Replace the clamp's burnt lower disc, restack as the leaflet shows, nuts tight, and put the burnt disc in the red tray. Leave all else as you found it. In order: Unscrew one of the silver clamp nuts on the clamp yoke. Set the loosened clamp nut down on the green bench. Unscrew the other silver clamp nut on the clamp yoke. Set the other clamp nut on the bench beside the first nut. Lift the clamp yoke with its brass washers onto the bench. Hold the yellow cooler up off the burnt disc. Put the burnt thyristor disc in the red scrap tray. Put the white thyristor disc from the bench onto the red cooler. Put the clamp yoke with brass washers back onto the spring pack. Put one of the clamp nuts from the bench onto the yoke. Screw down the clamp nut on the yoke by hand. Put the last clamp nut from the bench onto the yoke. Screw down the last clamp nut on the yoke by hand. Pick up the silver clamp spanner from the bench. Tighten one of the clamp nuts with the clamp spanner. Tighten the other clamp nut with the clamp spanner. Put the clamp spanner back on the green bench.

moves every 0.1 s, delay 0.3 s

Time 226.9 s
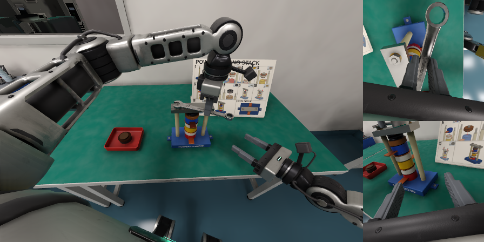C546 R549591313440517578579500561068e623552219 L519571327500600501457501410017e448527323 E517546

L486501480498519501500
L484501481499518501500
L483501482498518501500
L481500483498519501500
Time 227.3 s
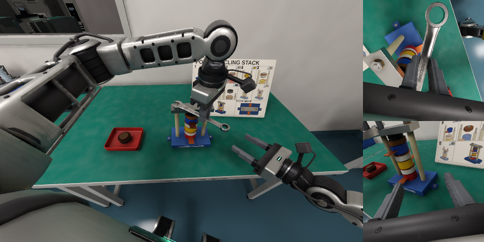C546 R549591313440517578579500561068e623552218 L515571320501600501434502425017e443528323 E517546

L479500484498519502500
L478501486499518502500
L477501487499518502500
L475501488499518503500e482498497
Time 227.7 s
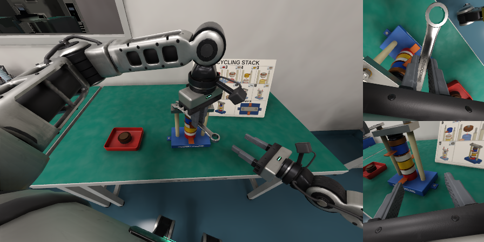C546 R549591313440517578579500561068e623552218 L509571314502600501416502447017e437529323 E517546

L474501490499519503500
L473501492499519503500
R499499500500500500500 L472500493499518503500
R499499500 L471501495499518503500
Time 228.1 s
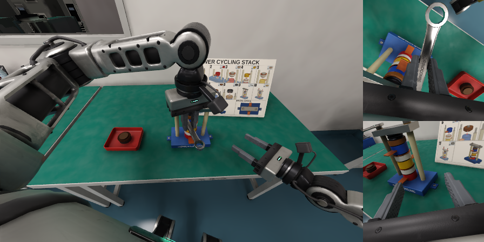C546 R549591313439517578579500561068e623552218 L501571311502600501404503472017e429528322 E517546

L470501497499518503500
L470501499500518504500
L470501501500518504500
L469501504500518504500
